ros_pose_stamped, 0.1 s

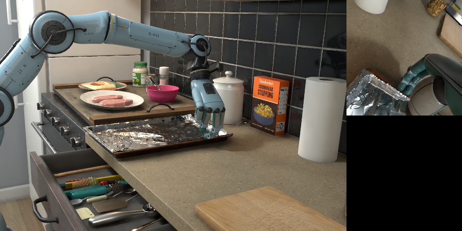R 922 -141 44, -3 23 -97, 0 -97 -23, 18, tips 18 38 147, 28 73 148, 7 75 148, -12 48 73, -26 48 65. Camera 245 -1101 395, 48 84 -25, 87 -49 3
pose: {position: {x: 0.9221, y: -0.1407, z: 0.0444}, orientation: {x: -0.993, y: -0.002, z: 0.016, w: 0.113}}
gripper: {position: 0.0184}
thumb: {thumb_x: 0.0180, thumb_y: 0.0379, thumb_z: 0.1474}
index: {index_x: 0.0278, index_y: 0.0734, index_z: 0.1482}
middle: {middle_x: 0.0075, middle_y: 0.0748, middle_z: 0.1482}
ring: {ring_x: -0.0118, ring_y: 0.0483, ring_z: 0.0732}
little: {little_x: -0.0260, little_y: 0.0477, little_z: 0.0651}

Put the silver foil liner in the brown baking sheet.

pose: {position: {x: 0.9203, y: -0.1386, z: 0.0602}, orientation: {x: -0.993, y: -0.007, z: 0.016, w: 0.113}}
gripper: {position: 0.0239}
thumb: {thumb_x: 0.0174, thumb_y: 0.0356, thumb_z: 0.1479}
index: {index_x: 0.0288, index_y: 0.0794, index_z: 0.1502}
middle: {middle_x: 0.0074, middle_y: 0.0751, middle_z: 0.1483}
ring: {ring_x: -0.0119, ring_y: 0.0483, ring_z: 0.0752}
little: {little_x: -0.0250, little_y: 0.0467, little_z: 0.0702}
